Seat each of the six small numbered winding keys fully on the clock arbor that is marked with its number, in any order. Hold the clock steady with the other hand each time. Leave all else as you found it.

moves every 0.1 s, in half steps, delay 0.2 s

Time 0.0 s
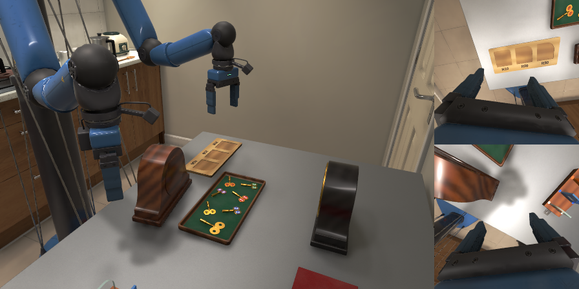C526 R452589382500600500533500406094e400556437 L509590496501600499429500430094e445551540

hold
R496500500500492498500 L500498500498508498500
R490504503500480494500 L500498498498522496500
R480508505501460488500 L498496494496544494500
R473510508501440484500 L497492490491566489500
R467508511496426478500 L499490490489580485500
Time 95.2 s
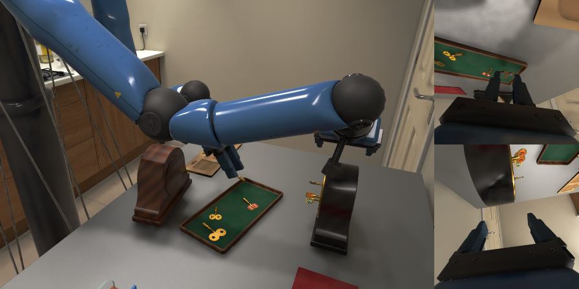C526 R571575401530564570408500539086e479552383 L517611431546587482546493589029e435581496

R443474595 L498404502
R441474601 L500400500
R443476599500498500500 L500402500
R447478590 L500410500
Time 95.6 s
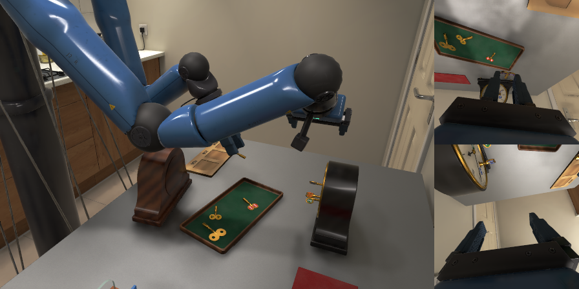C526 R560571419530565570408500539094e471562392 L517592431547587482546494589029e439580493

R459482567 L502432500
R475488542 L500456500
R490494521 L500478500
R496498506
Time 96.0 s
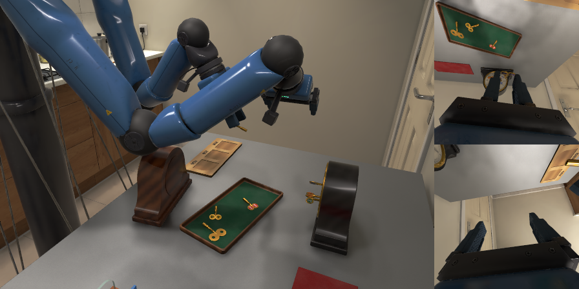C526 R550566436530565570408500539094e464569400 L517575431546587482546494589029e446576485

hold
hold
B499500499
B494497492
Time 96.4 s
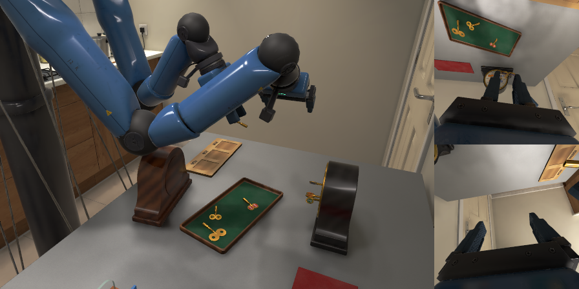C526 R549566438530565570408500539094e463569402 L517573431546587482546493589029e447575484

B484492479
B473488465
B464484453
B457481444
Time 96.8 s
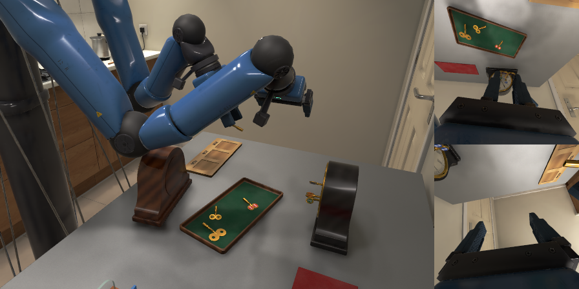C526 R545567430532565569410500543094e458569398 L512574425545587480550494586029e445575481

B453479440
L496498500 B452480438
B454481441
B459483447
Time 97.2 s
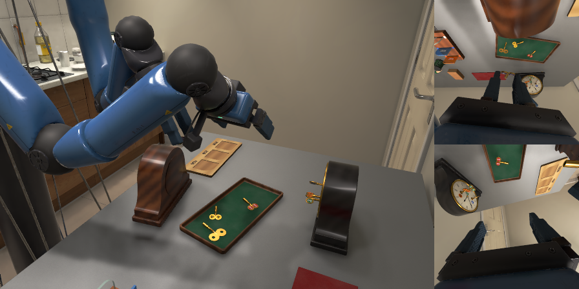C526 R515566397544564562418500558094e429569382 L482573397542587473564493577029e429575467

B468486457
B478490470
B488495484
hold
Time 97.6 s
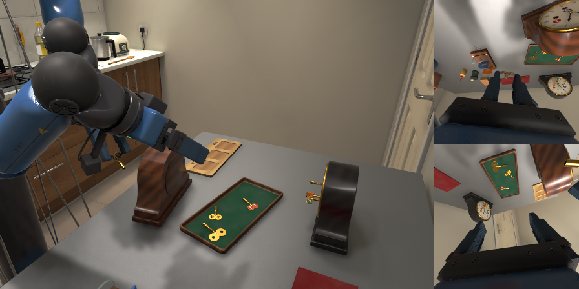C526 R487565374553564555428500569094e397569372 L454573380537587467575493566029e411575455

hold
hold
hold
hold
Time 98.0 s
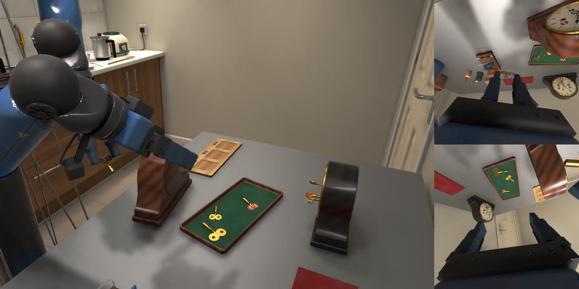C526 R485566373554565554429500571094e391569371 L453573378536587466576494565029e408575454

hold
hold
hold
R502502504 L502500504
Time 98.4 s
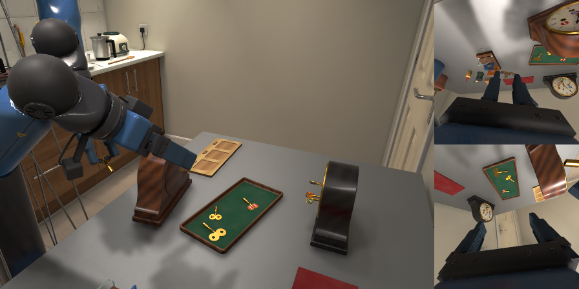C526 R484566372554564554429500571094e391569371 L452573378537587466576493565029e408575454

R495504518500494500500 L495498518498494498500
R487508541500488500500 L487498537496488494500
R477516572500480500500 L475504564491480491500
R469524601500472500500 L469512589489472489500
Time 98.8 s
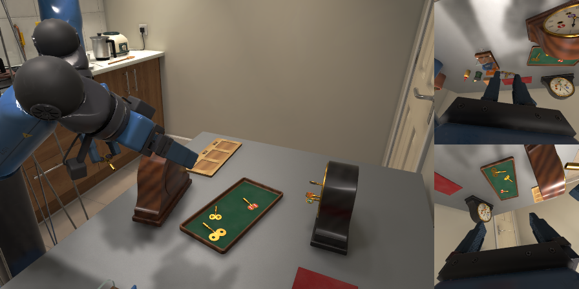C526 R484567375552565556427500568094e391570372 L452573381538586466574493567029e407575455

R467528617500468500500 L467526601487468487500
R467530619500466500500 L466538605487468487500
R466530613500466500500 L466546603487468487500
R468528603500468500500 L467554597487468489500
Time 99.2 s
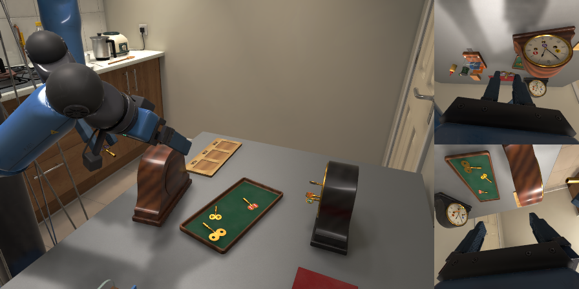C526 R478572394541565564416500554094e388573379 L446576397551580468560494580029e398582473

R476520578502476500500 L471560588489472489500
R484512549502484500500 L474560578491476491500
R492506523 L480548558493482492500
R498502506 L488530533496490496500
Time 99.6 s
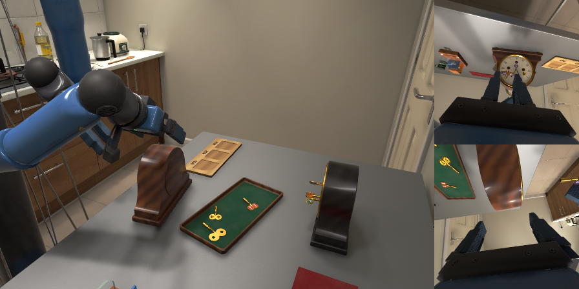C526 R472578418525564572405500532094e386575386 L438589421566571475537498593029e391583504

L495514512
hold
hold
L500500500
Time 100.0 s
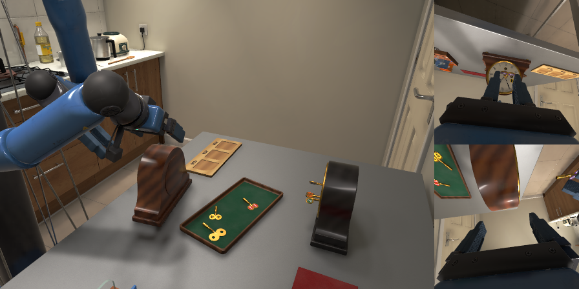C526 R471578420523564573405500530094e386575387 L436595428569568477531500595029e391580517

R500500500 L502502500502500500500
R498510500 L510512497512500495500
R498520500 L519524493525498490500
R498532500 L535542487545498485500
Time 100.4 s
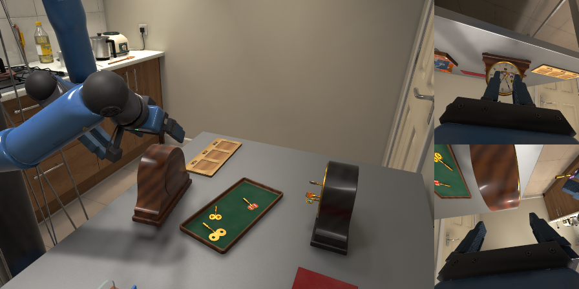C526 R471579419523564573405500530094e386575387 L436596428570569479531498595029e391580517

R498538498500498500500 L547554482559498482500
R498534498 L551548480555498484500
R500526500500500500466 L551534480541500489500
R500512502 L545518485523500492500
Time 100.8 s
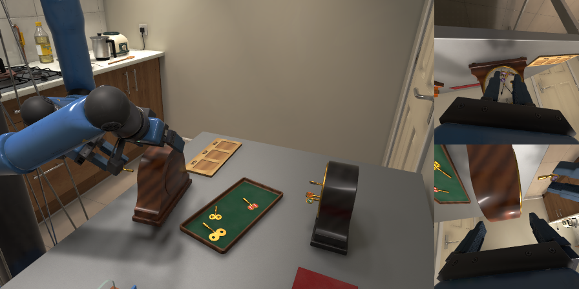C526 R470586419523564573404500530094e383576387 L445606425578563503527462588029e391583503

R498502502 L535506489
L524500494
L512500497
hold
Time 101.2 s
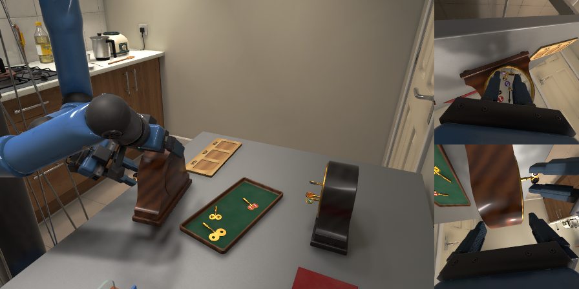C526 R470588419523564573405500530084e382577388 L454609421581558513525447581029e392584492

hold
R500502500
R500504500500500500492
hold
hold
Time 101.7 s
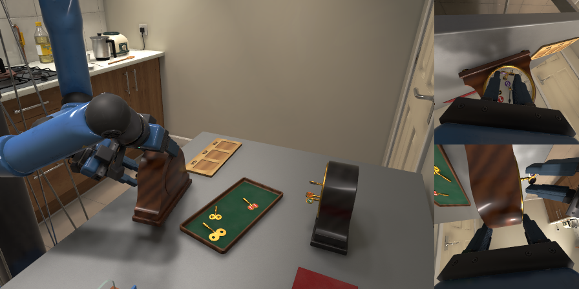C526 R470588420523564573405500530065e382577388 L455609421581558512525448582029e392584492

hold
L502500500502500500500
hold
hold
hold
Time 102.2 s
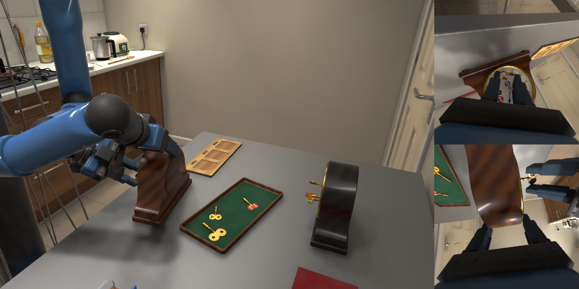C526 R470588420523564573405500530065e382577388 L455609421581558513525447581029e392584492

hold
L504498498
L506498496
L508500495500500502500
L508500495
hold
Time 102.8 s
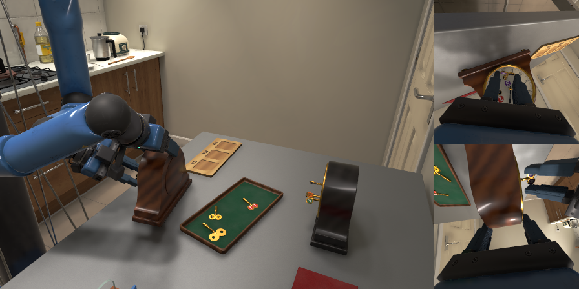C526 R470588420523564573405500530065e382577388 L455609421581558513525447581029e392584491

hold
hold
L502500502500502498500
L504500502
L504500500
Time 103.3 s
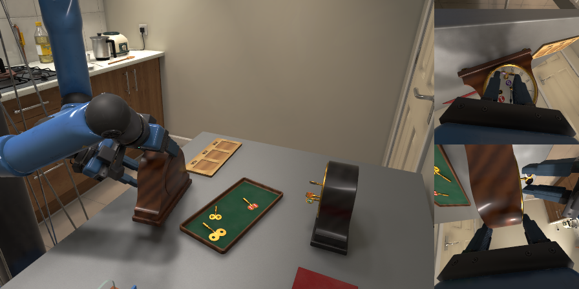C526 R470588420523564573405500530065e382577388 L456609420580558513525447581029e393584490

L506500500
hold
hold
hold
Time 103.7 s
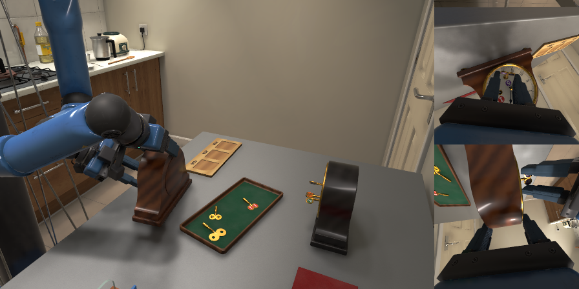C526 R470588420523564573405500530065e382577388 L457609420581558512526447581029e392584491

L502498500
L506498498
L510498497
L510500497
L508500497
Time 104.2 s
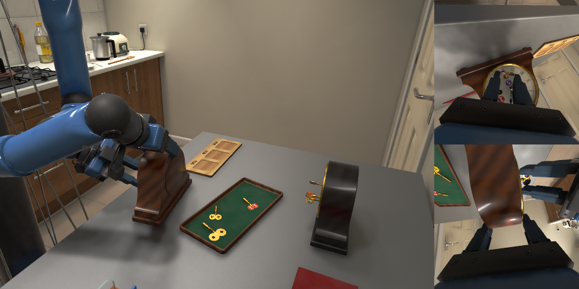C526 R470588420523564573405500530065e382577388 L458609420581558512526447581029e393584490

L508500499
hold
L504500500500502498500
hold
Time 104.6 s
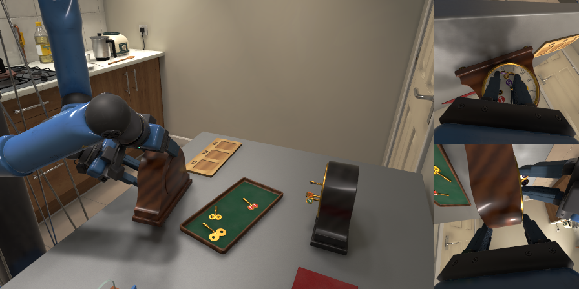C526 R471588420523564573405500530065e382577388 L459609420580558512526447581029e393584490

hold
L504500498500500500510
L504500498500500500507
hold
hold
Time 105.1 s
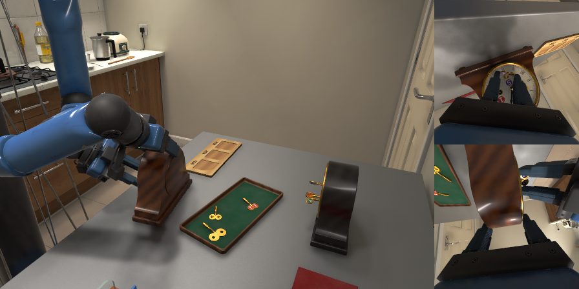C526 R471588420523564573405500530065e382577388 L459609420581558512526447581029e393584490

hold
hold
L496500502
L488500505
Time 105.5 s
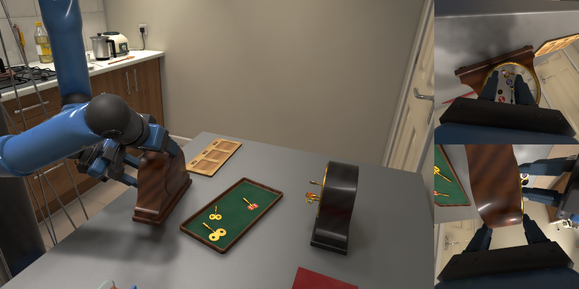C526 R471588420523564573405500530065e382577388 L459609419581558512526447581036e393584489

L475500510
L459500515
L458500531502500502500
L468500553502502506500
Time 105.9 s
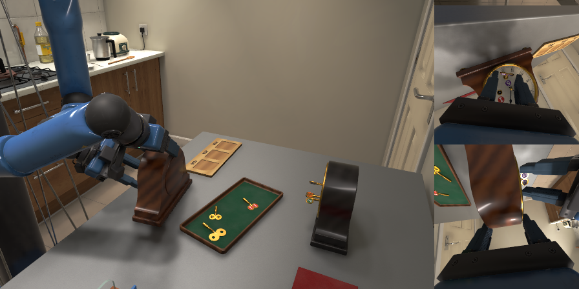C526 R471588420523564573405500530065e382577388 L456609421581558512526447581036e392584491

L488502577503504512500
L509504600503506516500
L522502609503506518491
L528500610501506520500
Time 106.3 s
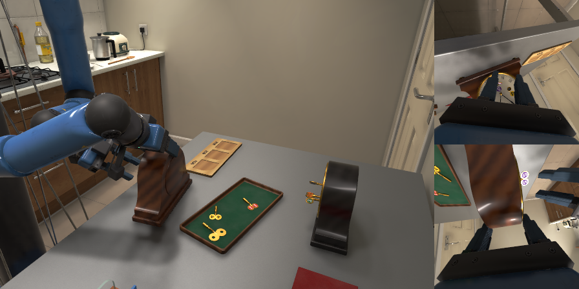C526 R471588420523564573405500530065e382577388 L450609432578561511530447579036e390583504

L530500602501506518500
L527500592499506514500
L530502578499506514500
L537504559497506514500
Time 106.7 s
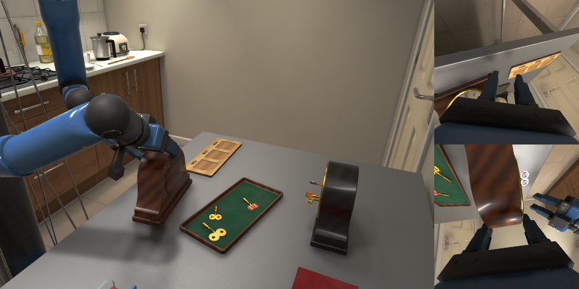C526 R471588420523564573405500530065e382577388 L456610456569572508542451577032e376578520

L547510543493508517500
L568514521487512519500
L591516505482514521500
L606510498477514518500
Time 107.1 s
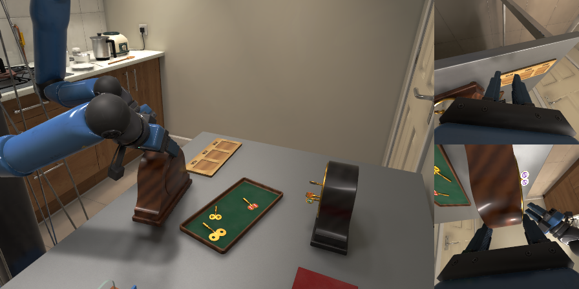C526 R471588420523564573405500530065e382577388 L464611470560580502551460576027e361576510

L614500497473512512500
L614490499470508506500
L610486494472506500500
L602488470476502496500
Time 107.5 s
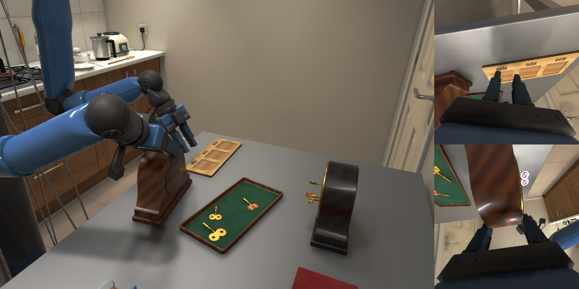C526 R471588420523564573405500530065e382577388 L486613470548586482563481575027e381583492

L594490443477500494500
L584494419479498492500
L577498404481496489500
L575500398483496487500
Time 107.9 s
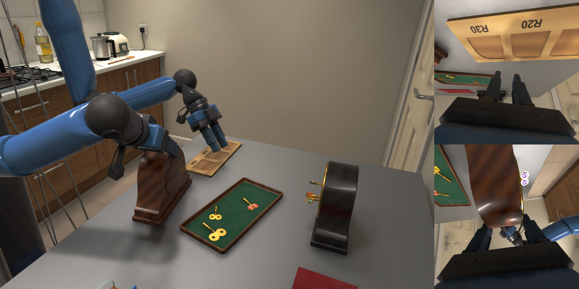C526 R471588420523564573405500530065e382577388 L509611464549580464565495576027e403583490

L571502404485496485500
L560506419487494487500
L544512439489496491500
L523520464494498494500
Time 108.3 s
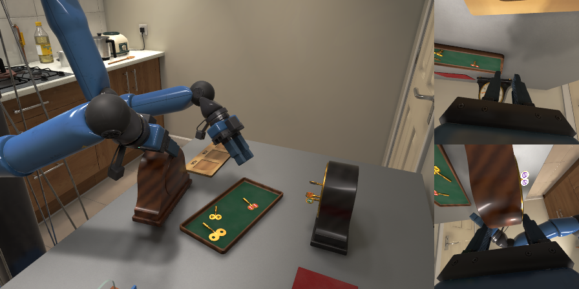C526 R471588420523564573405500530065e382577388 L527611443556570455563499578027e416581486

L507522483498498496500
L500518494
L498512496
L498504498
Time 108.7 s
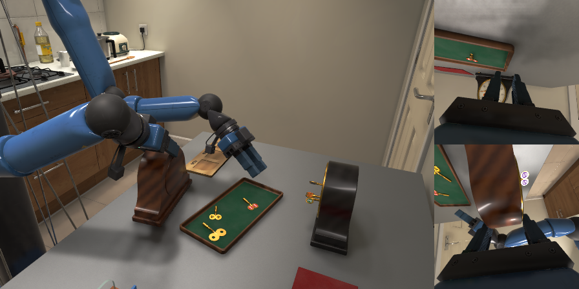C526 R471588420523564573405500530065e382577388 L534614435561564453561500579027e421579483

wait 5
L500500498
hold
hold
L500506498
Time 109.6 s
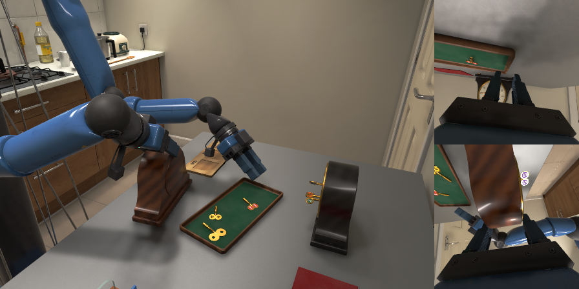C526 R471588420523564573405500530065e382577388 L533616434561564453561500579027e420579483

L500512498
L498518498
L498522500
L500518500
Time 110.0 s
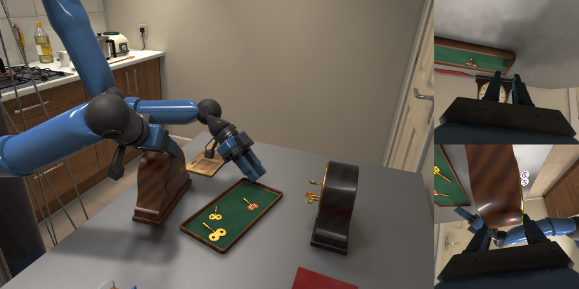C526 R471588420523564573405500530065e382577388 L533618434561564453561500579027e420579483

L500512500
hold
L500502500
L500502500500500502473
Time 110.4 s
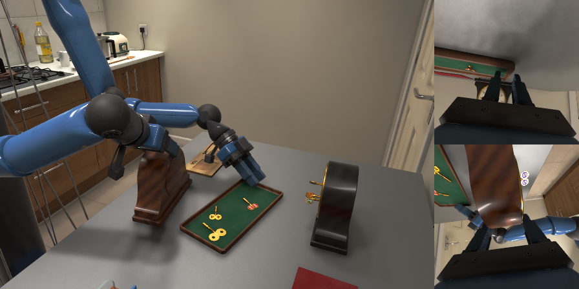C526 R471588420523564573405500530065e382577388 L533621434561564453561500579027e420579483

hold
hold
hold
hold
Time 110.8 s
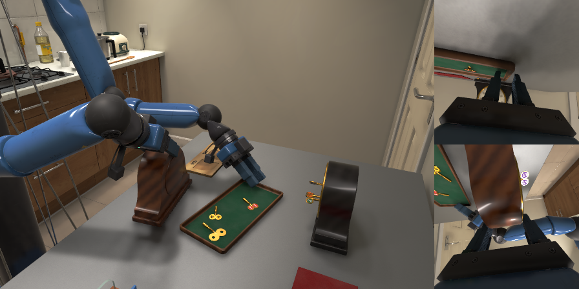C526 R471588420523564573405500530065e382577388 L533621434560565453561501579027e421579483

hold
hold
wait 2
L496498504500498498500
L491498513500494498500
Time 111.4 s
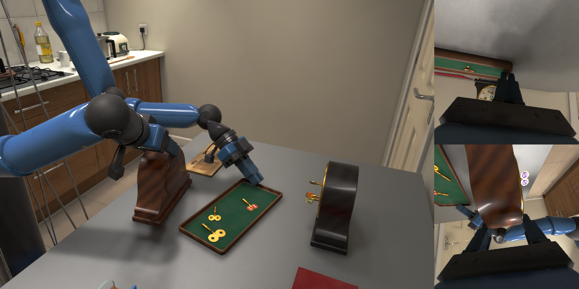C526 R471588420523564573405500530065e382577388 L533621434560565453561501579004e421579483

L483498519500490500500
L480498524500486500500
L476500526500486500500
L476500526500486500500
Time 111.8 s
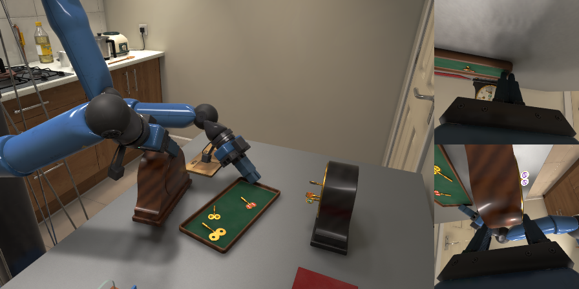C526 R471588420523564573405500530065e382577388 L531621437562565456557500582004e417580484

L476500526500486500500
L476500524500486500500
L479500518500488500500
L487500511500492500500
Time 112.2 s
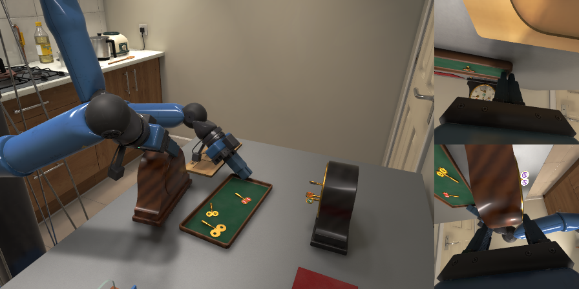C526 R471588420523564573405500530065e382577388 L525621443567565463548500588004e409582486

L494500506
hold
hold
hold
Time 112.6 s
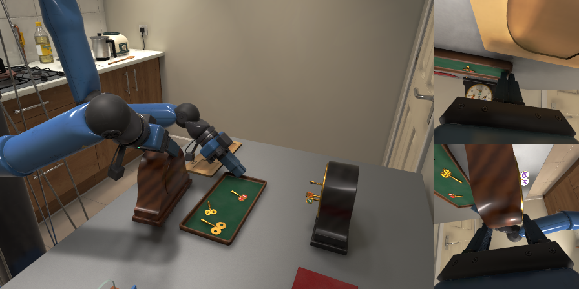C526 R471588420523564573405500530065e382577388 L522621446569565468542500591004e405583487

L500500500500500500516
hold
hold
hold
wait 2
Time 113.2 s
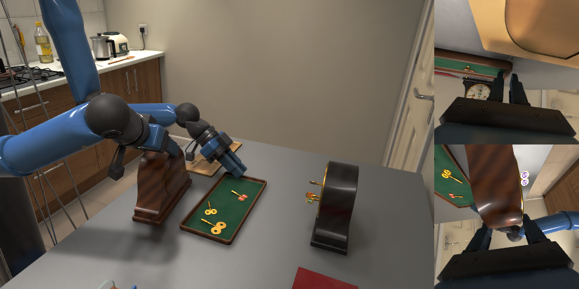C526 R471588420523564573405500530065e382577388 L522621446569565468542500591020e405583487

L500494500
L500486500
L497472492504502506500
L497456480511506517500
L495452464522514532500
